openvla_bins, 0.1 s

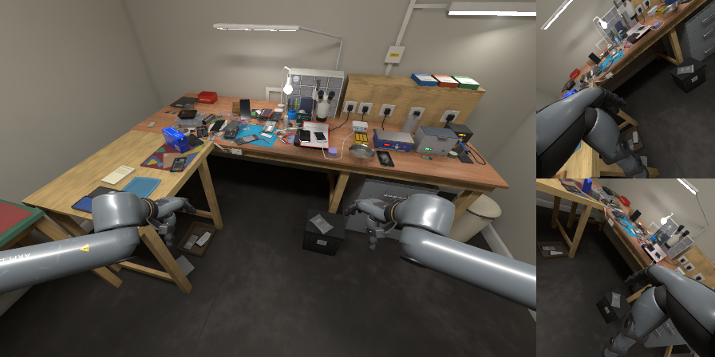R 273 146 595, 0 73 68, -20 -67 72, 96, tips 17 -13 122, 29 106 123, 6 107 125, -18 107 121. L -261 140 601, 0 74 68, -21 66 -72, 96, tips 16 13 122, 29 -106 123, 6 -107 125, -18 -107 121. Base. Head 0 42. Camera 1461, 0 -74 -67

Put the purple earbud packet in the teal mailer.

128 128 128 128 128 128 255 128 128 128 128 128 128 128 128 128 128 128 128 128 128 128 128 128 128 255 128 128 128 128 128 128 128 128 128 128 128 128 128 128 114 128 128
